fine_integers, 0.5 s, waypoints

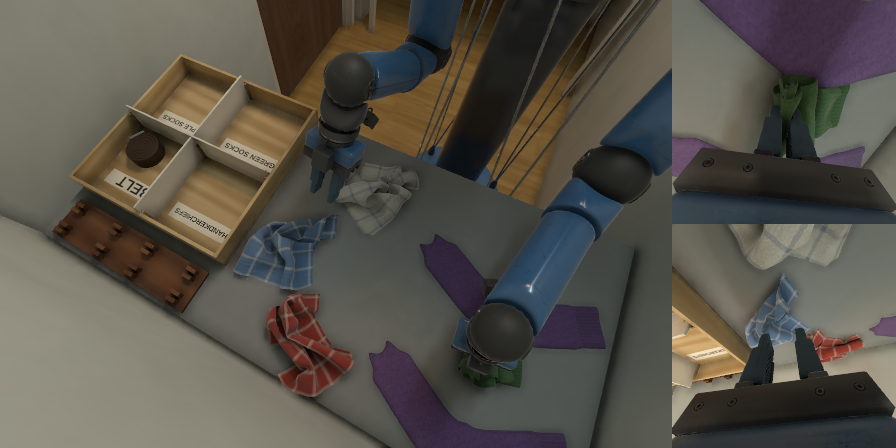R 389 -295 146, 40 -9 -91, 23 97 0, 30. L 557 76 37, 1 19 -98, 4 98 19, 12. Base. Camera 660 -139 731, -33 -17 -93, -36 93 -4
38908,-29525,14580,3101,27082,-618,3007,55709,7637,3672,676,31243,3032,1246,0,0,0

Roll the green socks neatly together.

38910,-29526,14584,3101,27082,-618,3007,55783,3751,5401,555,31387,1481,649,-1,-3,-4
